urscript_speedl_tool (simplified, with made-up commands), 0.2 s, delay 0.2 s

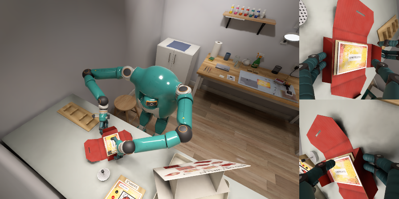R -282 928 615, 0 84 -54, 0 54 84, 60, tips 0 -39 137, 12 37 138, -12 39 138. L -172 903 476, -47 79 39, -34 -57 75, 104, tips 0 61 145, 12 -60 146, -12 -61 146. Base. Camera 981, 5 68 73, 100 -7 0

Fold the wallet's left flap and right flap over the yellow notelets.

right: speedl(in_tool([-0.001, -0.005, 0.000, 0.00, 0.00, 0.00]), a=5)
right: rq_move(135)
right: set_thumb([0.000, 0.000, 0.000])
right: set_index([0.000, 0.000, 0.000])
right: set_middle([0.000, 0.000, 0.000])
left: speedl(in_tool([0.000, 0.000, 0.000, 0.00, 0.00, 0.00]), a=5)
left: rq_move(48)
left: set_thumb([0.000, 0.000, 0.000])
left: set_index([0.000, 0.000, 0.000])
left: set_middle([0.000, 0.000, 0.000])
set_base([0.000, 0.000, 0.00])
